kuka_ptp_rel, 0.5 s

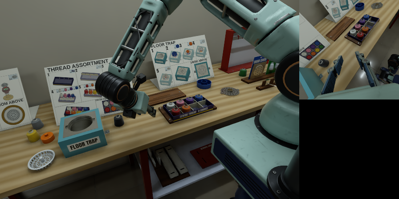R joints -17 54 52 117 -84 83 -20, 391 251 934, 51 -42 -75, -64 -77 0, 50. Torso joints 411. Base. Camera -156 403 1339, 81 -26 -52, -35 -93 -8

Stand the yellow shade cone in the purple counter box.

PTP_REL {A1 -0.04, A2 0.05, A3 -0.02, A4 -0.08, A5 0.00, A6 0.03, A7 -0.04}
SET_base({forward -21.7, left 81.8, turn_left 0.00})
